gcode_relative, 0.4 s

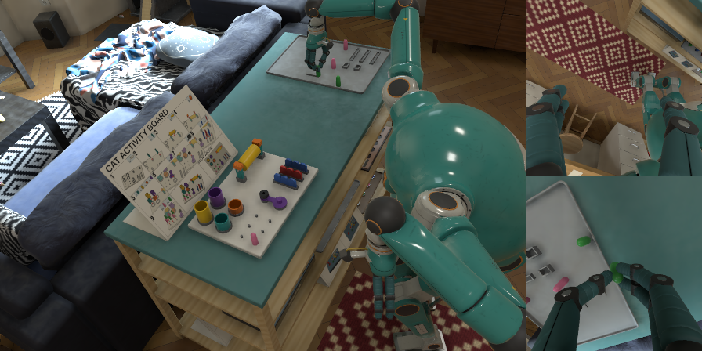R 340 -610 911, 1 1 -100, 75 66 1, 4, tips 0 -10 144, 12 11 146, -12 12 146. L 241 378 1007, 0 0 -100, 0 -100 0, 126, tips 0 75 145, 12 -74 147, -12 -74 147. Base. Camera 342 900 1923, 13 -68 -72, -99 -4 -14

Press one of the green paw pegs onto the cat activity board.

T1 G91 G1 X39.6 Y93.4 Z12.8 A0.3 B-0.3 C-0.2 S0.0
